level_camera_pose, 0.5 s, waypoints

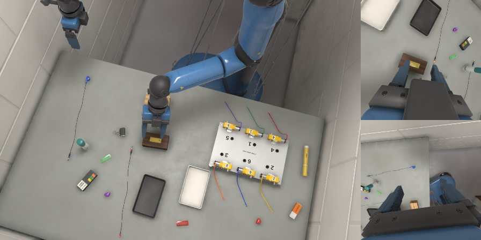R -357 1055 649, -7 100 -5, 15 6 99, 94. L -98 1209 321, -17 86 -48, -98 -20 -1, 57. Base. Camera 1322, 0 96 29, 100 0 0
R411764412493600495515506599094 L475802330483586452402480499057 B500500500

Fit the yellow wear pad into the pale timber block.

L477810331490581442401500516057
